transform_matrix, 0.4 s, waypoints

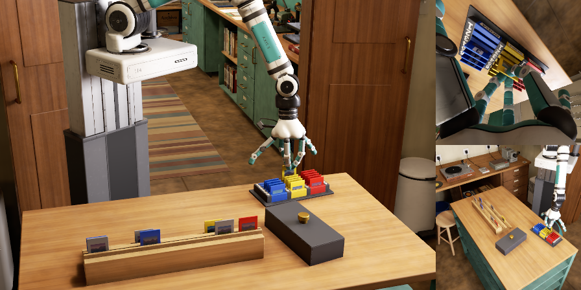R 590 200 91, 13 -6 -99, 66 75 4, 148, tips 0 -119 127, 7 -2 145, 69 95 129, -6 9 147, -10 -3 147. Base. Camera 1633 -1193 858, -65 66 -38, 72 70 0
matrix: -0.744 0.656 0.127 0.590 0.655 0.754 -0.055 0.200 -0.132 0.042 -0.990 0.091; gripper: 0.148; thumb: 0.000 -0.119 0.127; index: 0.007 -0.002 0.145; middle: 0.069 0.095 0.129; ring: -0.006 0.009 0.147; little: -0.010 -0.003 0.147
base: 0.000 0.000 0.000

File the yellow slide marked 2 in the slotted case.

matrix: -0.744 0.656 0.127 0.590 0.655 0.754 -0.056 0.198 -0.132 0.042 -0.990 0.090; gripper: 0.133; thumb: 0.000 -0.118 0.128; index: 0.001 0.001 0.141; middle: 0.069 0.095 0.130; ring: -0.003 0.003 0.144; little: -0.004 0.000 0.144
